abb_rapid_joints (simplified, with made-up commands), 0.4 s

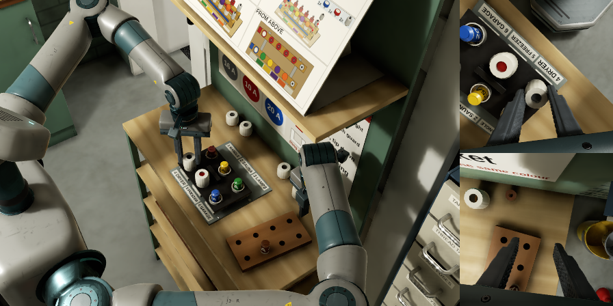R joints 101 44 -97 103 -87 86 -119, 627 -244 92, 9 0 -100, -5 -100 0, 56. L joints 106 33 -104 121 -81 79 134, 500 121 71, 0 0 -100, -75 66 0, 37. Torso joints 640. Base. Camera 54 -696 1202, 37 52 -77, 81 -59 -1
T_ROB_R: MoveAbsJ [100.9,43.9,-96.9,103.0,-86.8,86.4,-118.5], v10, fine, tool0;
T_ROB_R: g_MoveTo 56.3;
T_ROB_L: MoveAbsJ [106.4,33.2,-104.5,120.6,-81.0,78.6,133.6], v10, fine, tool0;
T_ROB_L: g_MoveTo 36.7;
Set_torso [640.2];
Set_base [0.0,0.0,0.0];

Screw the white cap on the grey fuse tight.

T_ROB_L: MoveAbsJ [103.7,33.8,-101.2,120.8,-82.2,81.3,75.6], v40, fine, tool0;
T_ROB_L: g_MoveTo 0.0;
Set_base [0.1,0.1,0.0];
